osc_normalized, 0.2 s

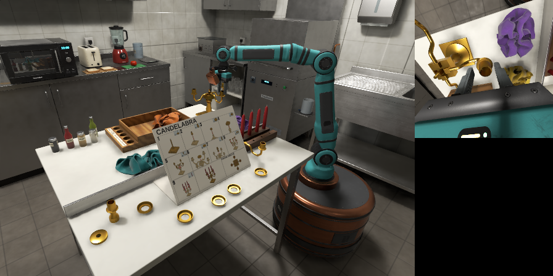R 678 300 209, -1 0 -100, -96 26 1, 46. Base. Camera -102 1548 663, 51 -72 -47, -81 -59 2

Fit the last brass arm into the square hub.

[-0.042, 0.031, 0.128, 0.000, 0.000, 0.000, 0.17, 0.000, 0.000, 0.000]
